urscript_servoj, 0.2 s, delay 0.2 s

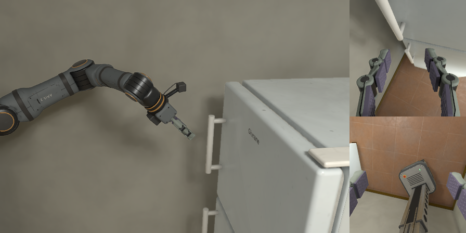R joints 28 113 122 119 -86 -120, 392 -340 1434, 28 7 -96, -48 -85 -20, 106. L joints 3 111 88 67 -91 -105, 421 692 1428, 2 70 -72, 98 -15 -11, 50. Torso joints 930. Camera 1184 131 1850, -77 52 -37, 56 83 2
servoj([0.4832, 1.9709, 2.1295, 2.0720, -1.4979, -2.0870]) # right
rq_move(0) # right
servoj([0.0593, 1.9345, 1.5394, 1.1627, -1.5802, -1.8249]) # left
rq_move(135) # left
set_torso([0.930])

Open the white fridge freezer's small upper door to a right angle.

servoj([0.4860, 1.9652, 2.1295, 2.0686, -1.5040, -2.0854]) # right
servoj([-0.1674, 1.9092, 1.3751, 1.0819, -1.5039, -1.5086]) # left
